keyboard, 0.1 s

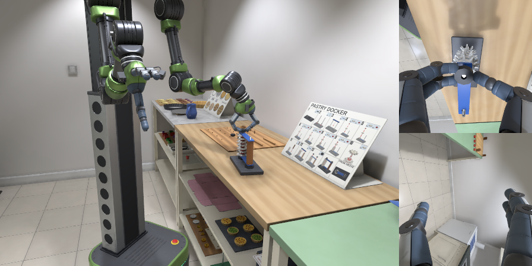R -125 107 675, 40 45 -80, 21 -89 -40, 126, tips 0 -75 146, 12 74 147, -12 74 147. L 203 332 1241, -2 100 1, 100 2 7, 21, tips 0 19 129, 12 -19 131, -12 -19 130. Base. Camera 482, 0 26 96, 100 -1 0

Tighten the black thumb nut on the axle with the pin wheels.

L> d1 e6 x15
